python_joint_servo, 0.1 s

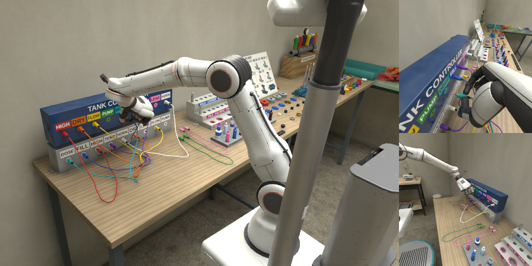R joints -20 27 86 -71 70 120, 777 84 165, 50 6 -86, 11 -99 0, 0, tips 24 52 154, 28 79 157, 9 64 89, -14 61 79, -31 59 72. Torso joints 474. Base. Camera -294 652 746, 66 -60 -46, -65 -76 6
arm.servo_j([-0.343, 0.478, 1.504, -1.239, 1.219, 2.088])
arm.gripper.move(0.000)
arm.move_thumb(0.024, 0.052, 0.154)
arm.move_index(0.028, 0.079, 0.157)
arm.move_middle(0.009, 0.064, 0.089)
arm.move_ring(-0.014, 0.061, 0.079)
arm.move_little(-0.031, 0.059, 0.072)
torso.move(0.474)
base.move(0.000, 0.000, 0.000)

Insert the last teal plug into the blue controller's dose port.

arm.servo_j([-0.337, 0.518, 1.453, -1.240, 1.213, 2.082])
arm.move_thumb(0.026, 0.065, 0.149)
arm.move_index(0.029, 0.067, 0.150)
arm.move_ring(-0.014, 0.062, 0.079)
arm.move_little(-0.030, 0.059, 0.072)
